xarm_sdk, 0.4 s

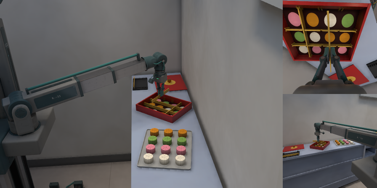R 790 321 96, 0 0 -100, -79 61 0, 3. Base. Camera 671 -1398 938, 0 90 -44, 100 -3 -6
arm.set_servo_cartesian([790.1, 321.1, 96.4, 179.8, 0.2, -127.9])
arm.set_gripper_position(25)
base.move(0.0, 0.0, 0.0)

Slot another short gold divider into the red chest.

arm.set_servo_cartesian([802.9, 287.9, 78.8, 179.8, 0.1, -131.4])
arm.set_gripper_position(0)
base.move(0.0, -0.2, 0.0)
